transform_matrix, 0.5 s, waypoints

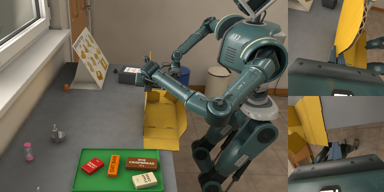R 330 -301 1, 14 58 -80, 7 -81 -58, 0. L 490 97 194, 1 -71 -71, -100 3 -5, 3. Base. Camera 532 1256 761, -2 -89 -46, -100 0 4
right matrix: 0.987 0.071 0.144 0.330 -0.027 -0.812 0.583 -0.301 0.159 -0.580 -0.799 0.001; gripper: 0.000
left matrix: -0.061 -0.998 0.014 0.490 -0.704 0.033 -0.709 0.097 0.707 -0.053 -0.705 0.194; gripper: 0.003
base: 0.000 0.000 0.000

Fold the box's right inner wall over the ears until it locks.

right matrix: 0.987 0.072 0.142 0.331 -0.024 -0.816 0.577 -0.275 0.158 -0.573 -0.804 -0.010
left matrix: -0.049 -0.999 0.002 0.489 -0.704 0.033 -0.710 0.097 0.709 -0.036 -0.705 0.187; gripper: 0.000
base: 0.000 0.000 -0.001
